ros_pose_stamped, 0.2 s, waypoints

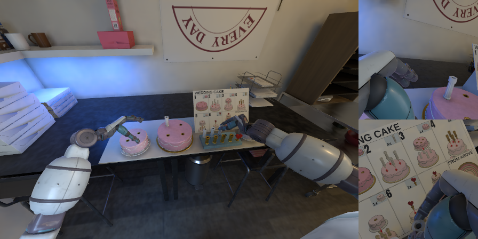R 658 -473 969, 55 48 -68, 65 -76 -1, 7, tips 21 38 153, 24 76 154, 9 54 82. L 753 33 1005, -2 -78 -63, -93 25 -28, 119, tips 21 14 152, 30 -130 154, 6 -130 154. Base. Head -18 37. Camera 190 -28 1473, 75 -25 -61, -32 -95 0
right_pose: {position: {x: 0.6576, y: -0.4731, z: 0.9694}, orientation: {x: -0.861, y: -0.315, z: -0.374, w: 0.140}}
right_gripper: {position: 0.0066}
right_thumb: {thumb_x: 0.0213, thumb_y: 0.0378, thumb_z: 0.1528}
right_index: {index_x: 0.0238, index_y: 0.0758, index_z: 0.1543}
right_middle: {middle_x: 0.0091, middle_y: 0.0539, middle_z: 0.0817}
left_pose: {position: {x: 0.7534, y: 0.0331, z: 1.0053}, orientation: {x: 0.499, y: -0.751, z: 0.353, w: 0.249}}
left_gripper: {position: 0.1190}
left_thumb: {thumb_x: 0.0214, thumb_y: 0.0135, thumb_z: 0.1519}
left_index: {index_x: 0.0299, index_y: -0.1296, index_z: 0.1536}
left_middle: {middle_x: 0.0058, middle_y: -0.1301, middle_z: 0.1545}
base: {forward: 0.0000, left: 0.0000, turn_left: 0.000}
head: {pan: -0.321, tilt: 0.652}

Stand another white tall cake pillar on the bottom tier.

right_pose: {position: {x: 0.6598, y: -0.4705, z: 1.0411}, orientation: {x: -0.861, y: -0.315, z: -0.373, w: 0.140}}
right_gripper: {position: 0.0000}
right_thumb: {thumb_x: 0.0224, thumb_y: 0.0501, thumb_z: 0.1494}
right_index: {index_x: 0.0256, index_y: 0.0643, index_z: 0.1508}
right_middle: {middle_x: 0.0091, middle_y: 0.0549, middle_z: 0.0791}
left_pose: {position: {x: 0.7534, y: 0.0335, z: 1.0057}, orientation: {x: 0.499, y: -0.751, z: 0.353, w: 0.249}}
left_thumb: {thumb_x: 0.0213, thumb_y: 0.0135, thumb_z: 0.1519}
left_index: {index_x: 0.0299, index_y: -0.1295, index_z: 0.1536}
base: {forward: -0.0006, left: 0.0001, turn_left: 0.001}
head: {pan: -0.305, tilt: 0.652}
